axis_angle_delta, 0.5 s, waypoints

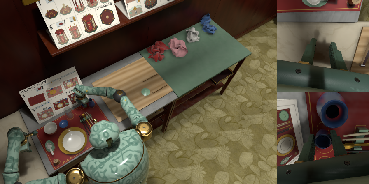R 633 -62 54, 1 1 -100, -98 -19 -2, 33. L 472 391 194, -1 0 -100, -96 26 1, 29. Base. Camera -292 161 1627, 41 -34 -84, -60 -80 3

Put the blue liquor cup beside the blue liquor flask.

right position: 0.1 -0.1 -1.9; rotation: 0.53 -0.79 0.30 0.1; gripper: 2.0
left position: 0.0 0.0 0.0
base: 0.0 0.0 0.0
